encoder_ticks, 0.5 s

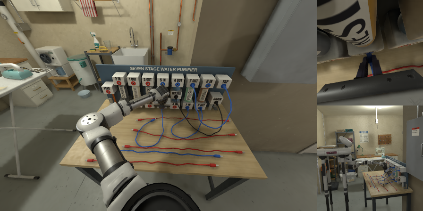R joints -51 90 91 101 -70 -72 -53, 852 5 57, 43 -1 -90, -1 -100 0, 13. Torso joints 568. Base. Camera 255 4 588, 76 3 -65, 5 -100 0
1467,3071,3086,3192,1256,1227,1449,13,568,0,0,2048

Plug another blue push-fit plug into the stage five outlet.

1468,3071,3086,3191,1255,1226,1450,28,568,0,0,2048
